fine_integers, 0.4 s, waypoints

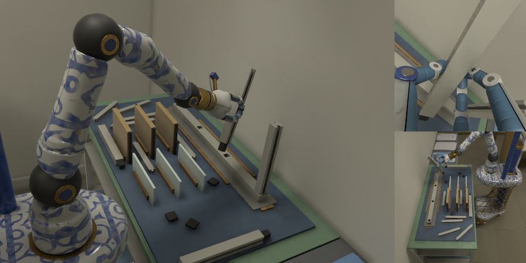R 651 147 287, 88 19 -43, 27 -95 13, 15, tips 0 -30 146, 5 7 147, -5 7 146. Base. Camera 6 -690 818, 44 74 -51, 88 -46 9
65068,14664,28653,-25838,-4713,-16586,1507,0,-3005,14581,453,672,14666,-508,676,14629,0,0,0

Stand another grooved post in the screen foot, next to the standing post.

67779,19839,23439,-22800,-6,-21854,3075,0,315,12855,-3013,-1718,10858,2886,-1619,10991,-27,-21,-1
